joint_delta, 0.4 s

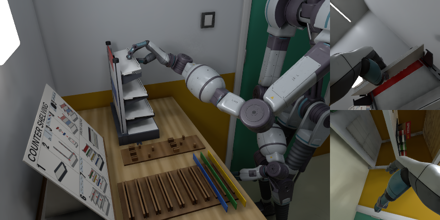R joints 15 3 -81 62 -34 -100 82, 235 -2 464, -10 -67 -73, 98 -18 3, 119, tips 21 -14 152, 30 130 154, 6 130 154. L joints 54 8 -59 92 -64 -67 75, 821 -112 1195, 95 18 -26, -27 3 -96, 0, tips 23 -49 152, 29 -67 153, 7 -66 153. Torso joints 554. Base. Camera 837 1021 1534, -13 -87 -48, -99 16 -3

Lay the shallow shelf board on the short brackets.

R501500500501500499499500t500500500i500500500m500500500 L503502483455432506574500t504457476i499529485m499513493 B500500500
